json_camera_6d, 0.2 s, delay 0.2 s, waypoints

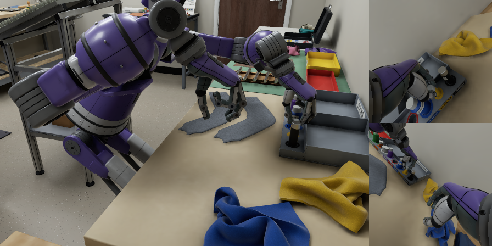R 72 -21 648, 0 90 44, 100 2 -3, 32, tips 15 23 125, 23 70 125, 6 70 126, -10 41 66. L 320 -7 865, 0 89 45, -82 -25 52, 11, tips 14 -33 124, 23 -58 125, 6 -61 126, -10 -43 56. Base. Camera 455, 0 -89 -45
{"right": {"position": [0.072, -0.021, 0.648], "rotation": [0.036, -0.443, 0.896, 0.999, 0.017, -0.032], "gripper": 0.032, "thumb": [0.015, 0.023, 0.125], "index": [0.023, 0.070, 0.125], "middle": [0.006, 0.070, 0.126], "ring": [-0.010, 0.041, 0.066]}, "left": {"position": [0.320, -0.007, 0.865], "rotation": [-0.575, 0.367, -0.732, -0.818, -0.255, 0.515], "gripper": 0.011, "thumb": [0.014, -0.033, 0.124], "index": [0.023, -0.058, 0.125], "middle": [0.006, -0.061, 0.126], "ring": [-0.010, -0.043, 0.056]}, "base": [0.000, 0.000, 0.000]}

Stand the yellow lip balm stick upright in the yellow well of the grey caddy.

{"right": {"position": [0.073, -0.020, 0.647], "rotation": [0.039, -0.442, 0.896, 0.999, 0.015, -0.036], "gripper": 0.031, "thumb": [0.015, 0.023, 0.125], "index": [0.023, 0.070, 0.125], "middle": [0.006, 0.071, 0.126], "ring": [-0.010, 0.041, 0.065]}, "left": {"position": [0.320, 0.000, 0.869], "rotation": [-0.575, 0.366, -0.732, -0.818, -0.255, 0.515], "gripper": 0.000, "thumb": [0.014, -0.047, 0.120], "index": [0.023, -0.052, 0.123], "middle": [0.006, -0.052, 0.123], "ring": [-0.010, -0.042, 0.056]}, "base": [0.000, 0.000, 0.000]}
